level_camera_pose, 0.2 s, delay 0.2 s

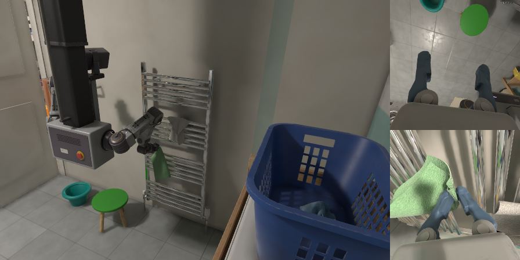R -237 783 1538, 38 33 86, 13 -95 30, 3. L -805 494 1651, 0 100 0, 93 0 -37, 72. Base. Camera 1517, 2 39 92, 100 -4 0
R441696634538533586513405530003 L299623663500600500593500463072 B500500500

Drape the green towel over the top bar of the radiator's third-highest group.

R440696635538533586513405530006
